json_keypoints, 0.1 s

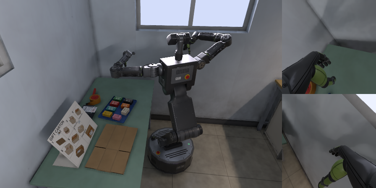R 420 -321 375, 0 0 -100, 100 0 0, 96, tips 15 -12 123, 21 106 124, 4 106 125, -13 107 122, -28 104 102. L 490 379 251, 0 -1 -100, -85 -53 0, 45, tips 15 -18 124, 21 -78 126, 4 -78 125, -12 -77 122, -27 -79 109. Base. Camera -1298 759 1177, 78 -25 -57, -32 -95 -1
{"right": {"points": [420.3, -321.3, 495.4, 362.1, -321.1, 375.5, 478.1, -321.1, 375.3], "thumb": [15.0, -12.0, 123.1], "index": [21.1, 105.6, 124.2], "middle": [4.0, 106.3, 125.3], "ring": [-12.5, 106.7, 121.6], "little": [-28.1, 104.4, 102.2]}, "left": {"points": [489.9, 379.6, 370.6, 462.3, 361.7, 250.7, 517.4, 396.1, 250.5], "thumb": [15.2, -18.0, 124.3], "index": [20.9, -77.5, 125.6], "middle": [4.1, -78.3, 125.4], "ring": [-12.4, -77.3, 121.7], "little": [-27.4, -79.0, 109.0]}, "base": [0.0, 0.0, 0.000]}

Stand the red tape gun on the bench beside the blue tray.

{"right": {"points": [420.4, -321.4, 495.5, 362.2, -321.1, 375.6, 478.2, -321.2, 375.4]}, "left": {"points": [487.9, 424.8, 348.4, 464.0, 406.5, 228.3, 511.7, 444.0, 228.4], "thumb": [15.2, -17.7, 124.1], "index": [20.9, -75.9, 125.7], "middle": [4.1, -76.5, 125.4], "ring": [-12.4, -77.4, 121.6], "little": [-27.6, -79.2, 108.9]}, "base": [-0.1, 0.0, 0.000]}
